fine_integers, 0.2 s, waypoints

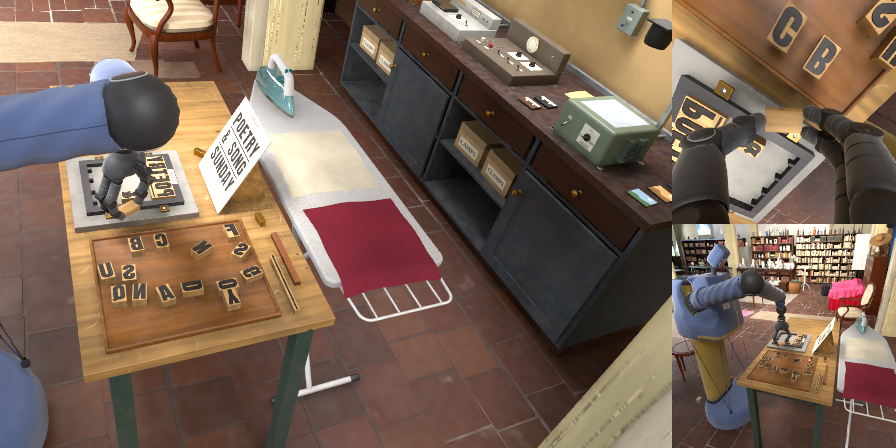R 588 -4 938, -1 -1 -100, -84 -55 1, 46, tips 0 -35 176, 15 34 178, -15 34 178. Base. Camera 507 -1172 1917, 40 65 -64, 91 -38 18
58791,-414,93785,27547,-14858,-12,4628,0,-3506,17614,1517,3360,17795,-1517,3384,17779,0,0,0

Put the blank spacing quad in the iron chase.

59463,5588,93761,25271,-18591,10,3131,0,-2695,17431,1517,2635,17664,-1517,2650,17672,-4,1,1
